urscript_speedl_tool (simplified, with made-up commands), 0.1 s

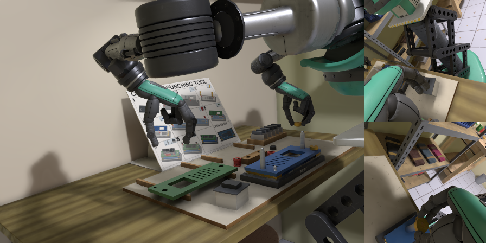R 353 239 1100, 0 100 1, 96 0 -26, 18, tips 15 30 124, 24 63 126, 7 63 125, -10 43 56, -22 42 51. L -42 175 740, 1 100 0, -100 1 -7, 53, tips 15 -13 124, 24 -81 125, 6 -81 125, -10 -40 66, -21 -39 60. Base. Camera 1178, -2 18 98, 100 9 0

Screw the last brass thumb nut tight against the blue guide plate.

right: speedl(in_tool([-0.189, -0.081, -0.018, -0.05, -0.02, -0.70]), a=5)
right: rq_move(246)
right: set_thumb([0.000, 0.000, 0.000])
right: set_index([0.000, 0.000, 0.000])
right: set_middle([0.000, 0.000, 0.000])
right: set_ring([0.000, 0.000, 0.000])
right: set_little([0.000, 0.000, 0.000])
left: speedl(in_tool([0.000, 0.000, 0.000, 0.00, 0.00, 0.00]), a=5)
left: rq_move(115)
left: set_thumb([0.000, 0.000, 0.000])
left: set_index([0.000, 0.000, 0.000])
left: set_middle([0.000, 0.000, 0.000])
left: set_ring([0.000, 0.000, 0.000])
left: set_little([0.000, 0.000, 0.000])
set_base([0.000, 0.000, 0.00])
